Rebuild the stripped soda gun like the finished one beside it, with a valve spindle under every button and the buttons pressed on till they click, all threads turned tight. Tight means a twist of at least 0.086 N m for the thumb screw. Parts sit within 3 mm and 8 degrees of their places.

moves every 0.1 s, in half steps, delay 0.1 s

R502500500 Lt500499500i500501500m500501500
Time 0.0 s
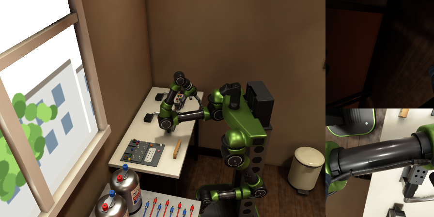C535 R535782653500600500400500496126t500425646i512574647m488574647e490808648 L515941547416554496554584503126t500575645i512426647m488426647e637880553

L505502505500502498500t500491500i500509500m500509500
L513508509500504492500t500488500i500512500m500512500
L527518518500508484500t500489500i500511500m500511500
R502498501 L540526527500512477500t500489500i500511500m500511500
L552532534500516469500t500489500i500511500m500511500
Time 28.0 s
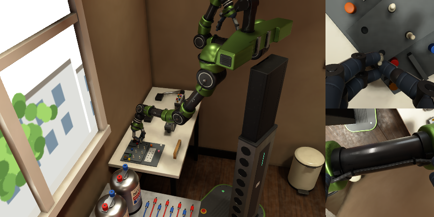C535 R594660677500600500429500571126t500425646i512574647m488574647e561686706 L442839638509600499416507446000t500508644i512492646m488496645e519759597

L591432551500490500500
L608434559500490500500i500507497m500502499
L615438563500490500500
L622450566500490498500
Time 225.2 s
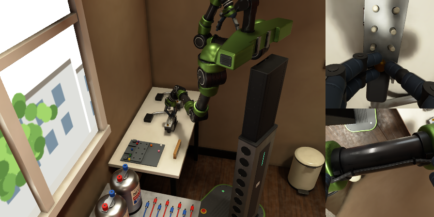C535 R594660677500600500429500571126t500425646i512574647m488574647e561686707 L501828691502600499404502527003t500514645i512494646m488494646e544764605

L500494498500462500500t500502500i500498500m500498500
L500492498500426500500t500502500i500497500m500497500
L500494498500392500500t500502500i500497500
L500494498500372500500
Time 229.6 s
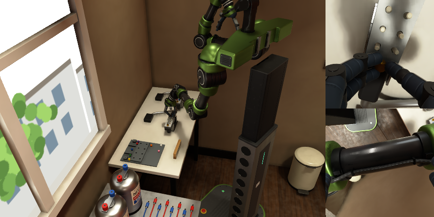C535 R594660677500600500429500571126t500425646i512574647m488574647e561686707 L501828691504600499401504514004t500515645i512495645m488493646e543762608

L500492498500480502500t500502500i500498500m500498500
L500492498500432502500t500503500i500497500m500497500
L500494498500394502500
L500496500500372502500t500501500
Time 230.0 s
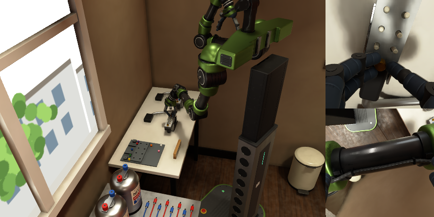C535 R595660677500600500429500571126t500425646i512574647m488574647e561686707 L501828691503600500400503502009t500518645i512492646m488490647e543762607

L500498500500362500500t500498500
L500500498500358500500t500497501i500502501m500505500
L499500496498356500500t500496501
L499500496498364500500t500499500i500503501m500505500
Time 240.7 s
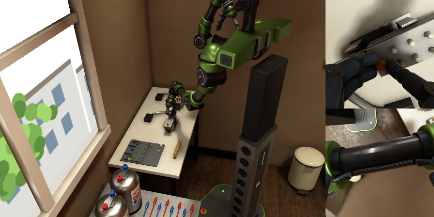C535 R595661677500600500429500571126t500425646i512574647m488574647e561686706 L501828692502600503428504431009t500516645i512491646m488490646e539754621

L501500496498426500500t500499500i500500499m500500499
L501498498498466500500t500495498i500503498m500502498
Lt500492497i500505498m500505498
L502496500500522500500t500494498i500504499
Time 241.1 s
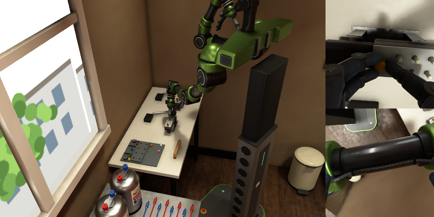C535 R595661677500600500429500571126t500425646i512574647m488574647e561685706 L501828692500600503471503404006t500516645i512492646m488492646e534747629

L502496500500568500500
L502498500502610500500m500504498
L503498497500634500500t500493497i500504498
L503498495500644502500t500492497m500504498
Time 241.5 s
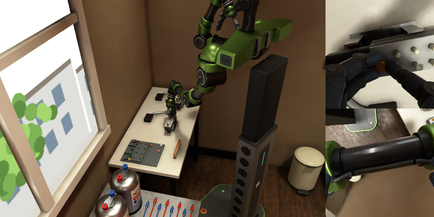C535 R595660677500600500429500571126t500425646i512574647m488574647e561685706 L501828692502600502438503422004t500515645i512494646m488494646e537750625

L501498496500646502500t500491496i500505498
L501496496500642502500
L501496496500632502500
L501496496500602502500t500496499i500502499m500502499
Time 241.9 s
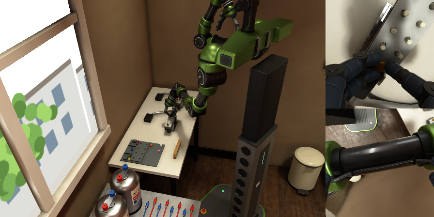C535 R594660677500600500429500571126t500425646i512574647m488574647e561686707 L502829691504600500402504481004t500515645i512494646m488494646e542760612

L499494496501562504500t500500501i500500499m500501500
L500494498502508501500t500502500i500498500m500499500
L500492498502456501500t500503500i500497500m500497500
L500494498502412500500
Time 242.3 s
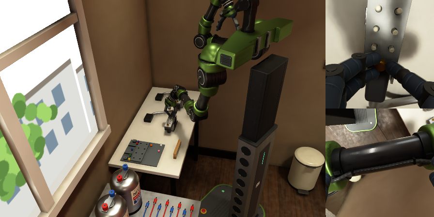C535 R595660677500600500429500571126t500425646i512574647m488574647e561686707 L501828691503600499402503520007t500517645i512493646m488492646e544763605

L500494498500382500500
L500498498498366500500t500499500
L500500498498358500500t500497500i500499500m500499500
L500500498499356502500t500496501i500503501m500504501
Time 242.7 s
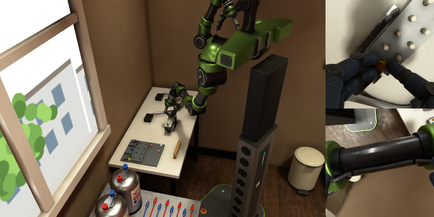C535 R595660677500600500429500571126t500425646i512574647m488574647e561686706 L502828691503600502410504457010t500518645i512491646m488490646e542758614

L499500496499356502500t500496501
L500500494498380500500t500501500i500504500
L502502493498424500500t500497499i500501499m500501499
Lt500494497i500504498m500502498
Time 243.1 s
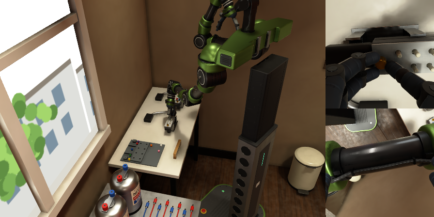C535 R594661677500600500429500571126t500425646i512574647m488574647e561686706 L501828692501600503458503409006t500515646i512491647m488493647e536749627

L501500498t500489496i500506497m500505497
L502498500500524498500i500507497m500506497
L502498500500570498500
L504498499500610500500
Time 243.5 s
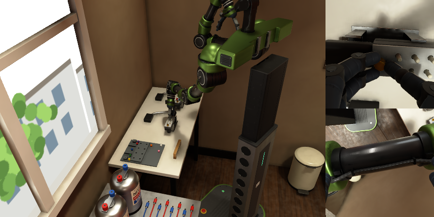C535 R595660677500600500429500571126t500425646i512574647m488574647e561685706 L501828692501600502466503406004t500514645i512492646m488494646e534747629

L503498497500634500500
L503498497500644502500
L503498497500648502500
L503498495500642502500
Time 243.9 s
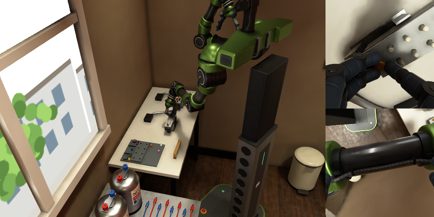C535 R594660677500600500429500571126t500425646i512574647m488574647e561686706 L501828692503600501412504452003t500514645i512493646m488494645e540755619

L503498495500632502500
L501496496500604502500t500495498i500503499m500502499
Lt500499500i500499500m500501500
L499494496502510501500t500502500i500498500m500498500
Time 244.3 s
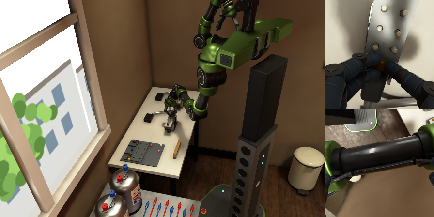C535 R594661677500600499429501571126t500425646i512574647m488574647e561686707 L501828691503600499402504519004t500515645i512493646m488494646e543762607

L499492496502456501500t500503500i500497500m500497500
L500492498500414502500t500503500i500497500m500496500
L500494498500382502500
L500498498500366500500t500500499
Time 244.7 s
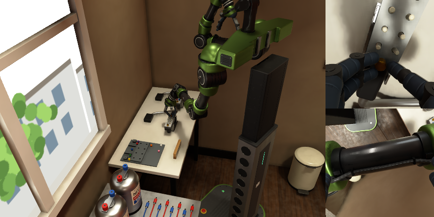C535 R595660677500600500429500571126t500425646i512574647m488574647e561686707 L502828691503600500400503502010t500518645i512491646m488491646e543762608

L500500498500358500500t500497500i500499500
L500500498498356500500t500495500i500504500m500504500
L500500498498356500500
L500500494496382501500t500502500
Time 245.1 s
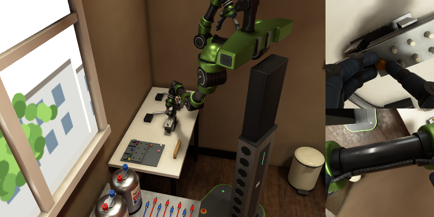C535 R595661677500600500429500571126t500425646i512574647m488574647e561686706 L501828692502600503435504424008t500516645i512491646m488491646e539754621

L501500496496426501500i500499500m500504500
L501498498498466500500t500496498i500502499m500501499
Lt500491497i500504498m500504498
L501498498500522500500t500493498m500503498
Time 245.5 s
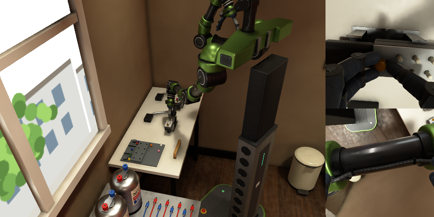C535 R595661677500600500429500571126t500425646i512574647m488574647e561685706 L501828692501600502471502404007t500517645i512492646m488493647e534746629

L501498498502570500500t500493498m500504498
L502498500502610500500i500504498
L503498497500634500500t500493498
L503498497500642502500t500492497i500505498m500505498
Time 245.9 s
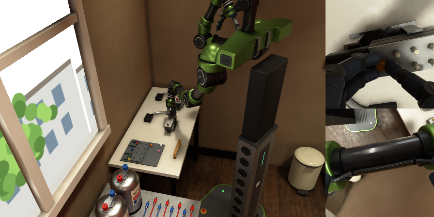C535 R595660677500600500429500571126t500425646i512574647m488574647e561685706 L501828692503600503438504422005t500515645i512493646m488493646e537750625

L501498496500646502500t500491497
L503498495500642502500t500490497m500506498
L503496495500632502500
L501496496501604504500
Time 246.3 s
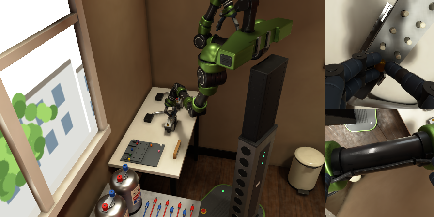C535 R594660677500600500429500571126t500425646i512574647m488574647e561686707 L501828691504600500402504481004t500515645i512494645m488493646e542760612

L501498496503564503500t500490496
hold
hold
hold
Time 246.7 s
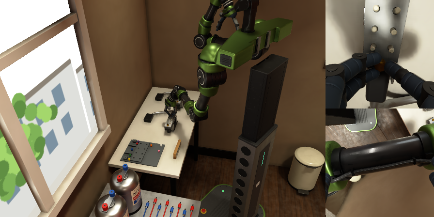C535 R595660677500600500429500571126t500425646i512574647m488574647e561686707 L501828691502600499404502526004t500514645i512494645m488493646e544764605

hold
L501496498500500500500t500493497i500503499m500505498
L500494498500494500500t500498499i500501499m500502499
L500494498500464500500t500501500i500499500m500499500
L500492498500426500500t500502500i500498500m500498500
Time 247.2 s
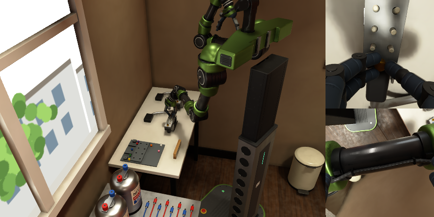C535 R595661677500600500429500571126t500425646i512574647m488574647e561686707 L501828691502600500403502525005t500515645i512493646m488492646e544764605

L501494498500392500500t500503500i500497500m500497500
L501494498500372500500i500497500
L500498498498362500500
L500500498498358500500t500496500i500502501m500504500
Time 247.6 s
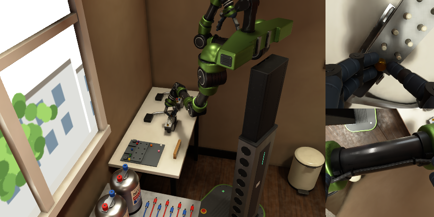C535 R595660677500600500429500571126t500425646i512574647m488574647e561686706 L502828691503600502406504466011t500518645i512490646m488490647e542759613

L500500498498356500500m500505500
L499500496498362500500t500501500i500503501m500505500
L500500494498402500500i500505500m500504500
L502500493498446500500t500496499i500503499m500503499
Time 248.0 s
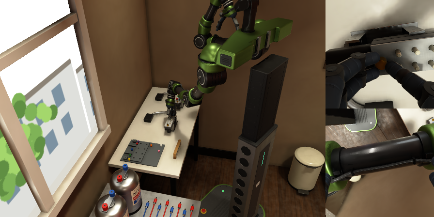C535 R594661677500600500429500571126t500425646i512574647m488574647e561686706 L501828692501600503459504409006t500516645i512492647m488494647e536750626

L501500496t500490497i500506497m500506497
L501498498500502500500t500485494i500508495m500509495
L501498498500546500500t500489496i500507497m500508496
L502498500500592500500t500492497i500505498m500506497
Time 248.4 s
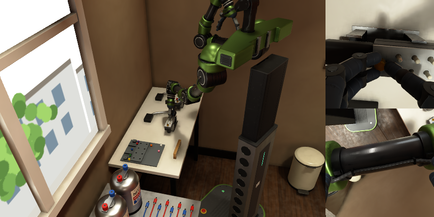C535 R595661677500600500429500571126t500425646i512574647m488574647e561685706 L501828692501600503470503405003t500514645i512494646m488494646e534747629

L502498500500624500500t500492497m500506497
L503498497500640500500t500490496i500506497m500507496
L503498497500644502500t500489496m500508497
L503498495500644502500t500488495i500507497m500508496
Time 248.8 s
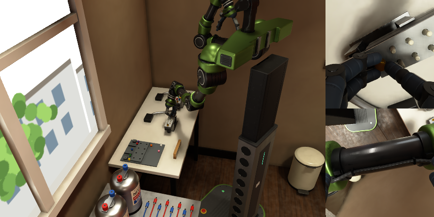C535 R595660677500600500429500571126t500425646i512574647m488574647e561686706 L501828692503600502417504444003t500514645i512494646m488495646e539754621

L503498495500636502500i500506497
L501496496500622502500t500491497i500505498m500506497
L501496496501584504500t500497499i500501499m500502499
L499494496503538503500t500501500i500499500m500499500
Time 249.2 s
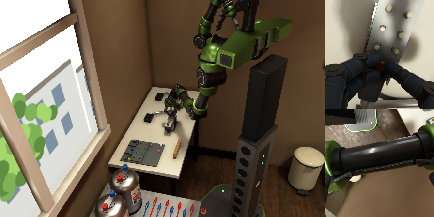C535 R594661677500600499429501571126t500425646i512574647m488574647e561686707 L501828691504600499401504514003t500515645i512494646m488495646e543762608

L500494498502482501500t500502500i500498500m500498500
L500492498502434500500t500503500i500497500m500497500
L500494498500394500500
L500496498500372500500i500498500
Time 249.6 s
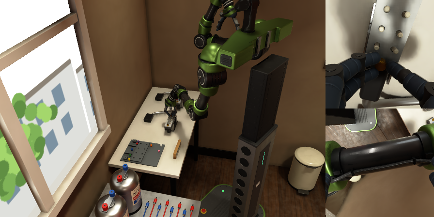C535 R595660677500600500429500571126t500425646i512574647m488574647e561686707 L502828691503600500400503503009t500518645i512492646m488491646e543762607

L500498498499360502500t500499500
L500500498499358502500t500497501i500502501m500499500
L500500498499356502500t500496501i500503501
L499500496498364500500t500501501
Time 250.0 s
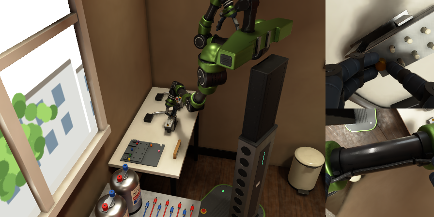C535 R595661677500600500429500571126t500425646i512574647m488574647e561686706 L501828692502600503427503431008t500516645i512491646m488490646e540755620

L500500494498402500500t500499500i500501500
L501500496498446500500t500494497i500503498m500504498
Lt500489495i500507496m500508497
L500498500500502500500t500490496i500506497m500507498
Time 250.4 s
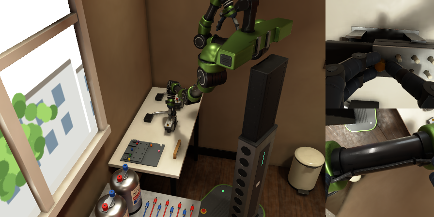C535 R595661677500600500429500571126t500425646i512574647m488574647e561686706 L501829691500600502471502404006t500515645i512493646m488491646e534747628

L500496500502546500500t500492497
L502496500501592498500
L502496500500624500500t500491497
L501496498500640500500t500490496i500506497
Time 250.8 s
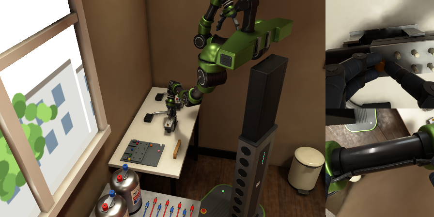C535 R595660677500600500429500571126t500425646i512574647m488574647e561685706 L501829691502600503446503416004t500514645i512494646m488493646e536749626

L501496498500646502500t500489496i500507497m500506497
L503496497500646502500t500488495
L503496497501638504500
L503496495501622504500t500491497i500505498m500505498
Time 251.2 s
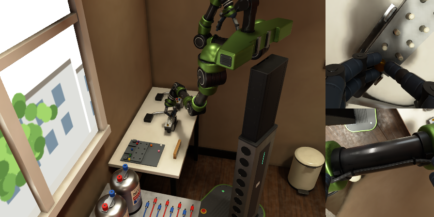C535 R594660677500600500429500571126t500425646i512574647m488574647e561686706 L501829691504600500402504481003t500514645i512494645m488493645e542759614

L501494498501584504500t500497499i500502499m500501499
L500494498500538502500t500501500i500499500m500499500
L500492498502482501500t500502500i500497500m500498500
L500492498502434500500t500502500i500497500m500497500
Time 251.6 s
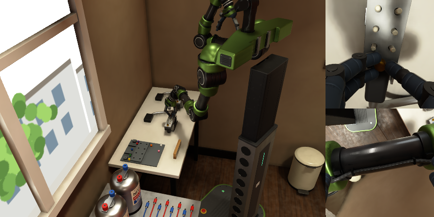C535 R594660677500600500429500571126t500425646i512574647m488574647e561686707 L501828691503600499403503523005t500515645i512493646m488492646e544763606

L500494498500396500500
L500496498500372500500m500499500
L500498498499362502500
L500500498499356502500t500497501i500502501m500502501
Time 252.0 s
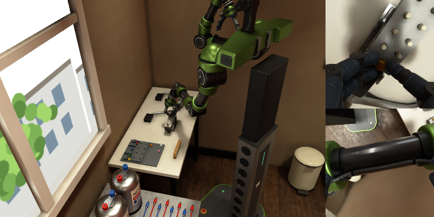C535 R595660677500600500429500571126t500425646i512574647m488574647e561686707 L501828691504600501406504466010t500517645i512491646m488490646e542759613

L500500498499356502500t500496501i500503501m500503501
L499500496498362500500t500501501i500504501m500504501
L500500494498402500500t500502500i500499500m500505500
L501500496t500495498i500502499m500502499
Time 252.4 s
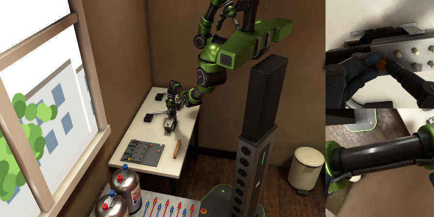C535 R595661677500600500429500571126t500425646i512574647m488574647e561686706 L501828692501600503459503409007t500516646i512492647m488492647e536750626

Lt500489496i500505497m500504497
L501498498500502500500t500488496i500508497m500506497
L502498500500546500500m500507497
L502498500502590500500m500507497
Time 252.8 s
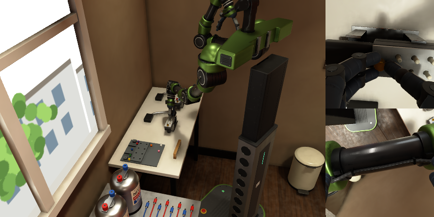C535 R595661677500600500429500571126t500425646i512574647m488574647e561686706 L501828691500600502472502404004t500514645i512493646m488492646e534747629

L502498500500624500500i500507497
L501498498500640500500t500489496i500507497m500507497
L501498498500646502500t500487495i500508496m500508496
L503498497500646502500
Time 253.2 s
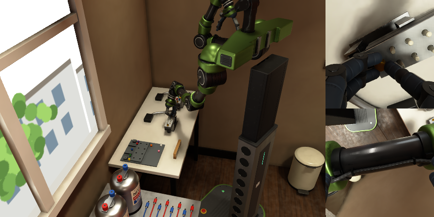C535 R595660677500600500429500571126t500425646i512574647m488574647e561686706 L501828691503600502424503435003t500514645i512495646m488494646e539754621

L503498497500638502500
L503498497500622502500
L503498497500584502500
L503498497502546501500
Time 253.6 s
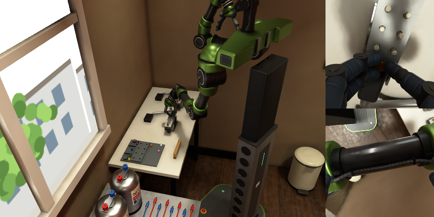C535 R594660677500600500429501571126t500425646i512574647m488574647e561686707 L501828691503600499401503514002t500514645i512495646m488494646e543762608

hold
hold
hold
hold
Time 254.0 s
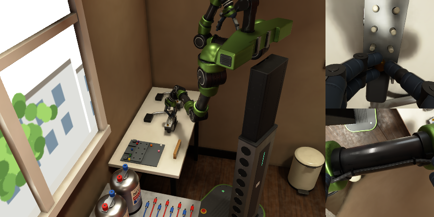C535 R594660677500600500429500571126t500425646i512574647m488574647e561686707 L501828691503600499404503526002t500514645i512495646m488494646e544764605

L501496498t500493497i500504498m500504498
L501494498500494500500t500501500i500501500m500501500
L500494498500464500500t500502500i500498500m500499500
L501492498500428500500t500503500i500497500m500497500
L500492498500394500500t500503500i500496500m500496500
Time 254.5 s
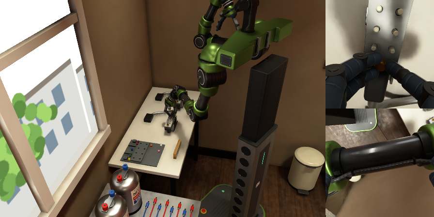C535 R595660677500600500429500571126t500425646i512574647m488574647e561686707 L501828691503600499402503521005t500516645i512494646m488493646e544763606

L500494498500372502500
L500498498499360502500t500501500
L500500498498356500500t500496500i500503501m500504500
L500500498498356500500t500495500
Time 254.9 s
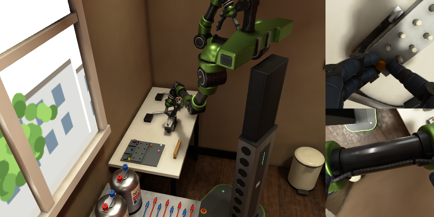C535 R595660677500600500429500571126t500425646i512574647m488574647e561686706 L502828691503600502415504448011t500518645i512491646m488489646e541757616

L499502496498364500500t500495500i500504500m500505500
L500502494496402501500t500499500i500501500m500501500
L503500495498446500500t500495498i500505498m500503499
Lt500490496i500509496m500506497
